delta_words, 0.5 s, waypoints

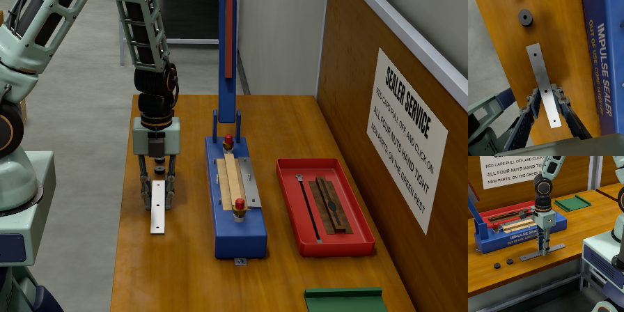R -130 784 1257, 1 100 0, 100 -1 8, 27. Base. Camera 806, 2 47 88, 100 -4 0

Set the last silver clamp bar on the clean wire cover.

R right 68 up 76 away 6 tipaway 0 close 27
